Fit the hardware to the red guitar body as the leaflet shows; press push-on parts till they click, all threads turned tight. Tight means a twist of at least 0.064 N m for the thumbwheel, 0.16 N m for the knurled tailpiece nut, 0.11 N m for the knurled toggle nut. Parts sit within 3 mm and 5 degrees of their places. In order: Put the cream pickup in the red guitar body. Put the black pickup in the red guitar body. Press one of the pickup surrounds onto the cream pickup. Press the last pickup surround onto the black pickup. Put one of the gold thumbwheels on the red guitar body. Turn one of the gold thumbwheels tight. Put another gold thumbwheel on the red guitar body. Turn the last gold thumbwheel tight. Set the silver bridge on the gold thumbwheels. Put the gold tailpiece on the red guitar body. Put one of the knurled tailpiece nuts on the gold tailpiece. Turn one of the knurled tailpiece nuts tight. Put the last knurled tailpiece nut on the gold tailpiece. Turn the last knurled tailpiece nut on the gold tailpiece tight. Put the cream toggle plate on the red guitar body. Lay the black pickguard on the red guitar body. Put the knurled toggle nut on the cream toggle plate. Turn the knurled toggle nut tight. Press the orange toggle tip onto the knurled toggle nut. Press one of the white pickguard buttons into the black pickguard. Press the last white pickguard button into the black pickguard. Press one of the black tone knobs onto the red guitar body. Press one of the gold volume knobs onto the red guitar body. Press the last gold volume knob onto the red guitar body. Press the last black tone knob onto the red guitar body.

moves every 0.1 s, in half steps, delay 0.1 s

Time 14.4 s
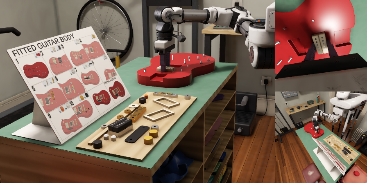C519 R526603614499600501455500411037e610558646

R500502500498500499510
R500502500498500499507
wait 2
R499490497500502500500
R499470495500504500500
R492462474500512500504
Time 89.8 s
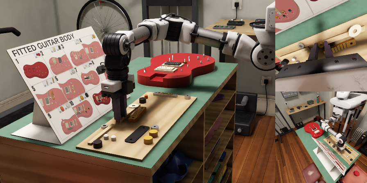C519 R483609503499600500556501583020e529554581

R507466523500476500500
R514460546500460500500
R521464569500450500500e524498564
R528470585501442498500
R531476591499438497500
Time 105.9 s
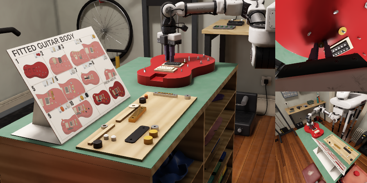C519 R533602647500600500558501418019e623545641

R499500502500534500507e501496498
hold
hold
hold
hold
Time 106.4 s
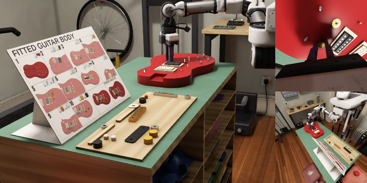C519 R532602648500600501532501405026e623543641

hold
hold
R498500499500456500500
R498500499500412500500
R500500500500392500500
R500500500500392500500
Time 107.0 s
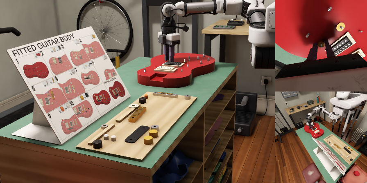C519 R532602648500600500559501419026e623546642

R501500498500392500500
R500500500500392500500
R500500500500392500500
R500502500500392500500e497534510
R500500500500390500500
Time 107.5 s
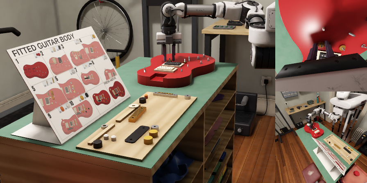C519 R532602648500600500599500515026e622555645

R500500500500390500500
R500500500500392500500
R500502500500392500500
R500500500500392500500
R500500500500392500500e501492498
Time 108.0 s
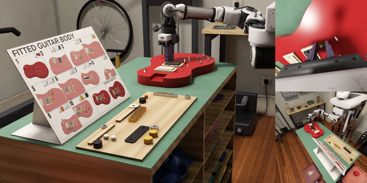C519 R532602648500600501541500591026e621561646

R500500500500392500500
R500500500500392500500
R498500499499390502500e499510502
R500500500500390500500e504488498
R502500501500392500500
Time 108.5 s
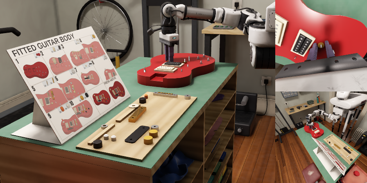C519 R532602648499600501446499584026e622560646

R500500500500392500500
R498502499500392500500e499508502
R500500500500392500500e502486497
R502498501500392500500
R500498500500396500500
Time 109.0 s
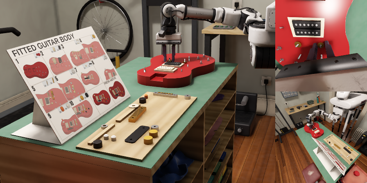C519 R532602648499600501401499510026e622560646

R498500499500414500500
R500502500500438500500
R500500500500466500500
hold
hold
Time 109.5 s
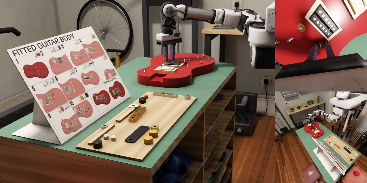C519 R532602648499600501416500445026e621562646

R500500500500502500486
hold
R500500500500500500500
hold
hold
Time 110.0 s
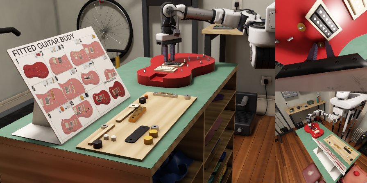C519 R532602648499600501416500446024e621562646

hold
hold
hold
R498500499500544500500
R498500499500588500500
R498500499500608500500
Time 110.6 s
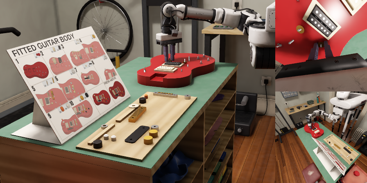C519 R533602648500600501407500464021e621562646

R498500499500610500500
R498500499500610500500
R498500499500610500500
R498500499500610500500
R498500499499610502500
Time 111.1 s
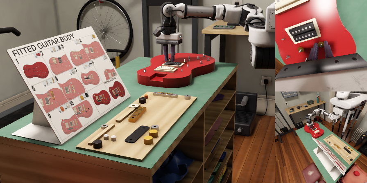C519 R533602648500600501425499566021e622555644

R497500501500610500500
R497500501500610500500
R497500501502610501500
R497500501501610503500
R497500501502610501500e501494498
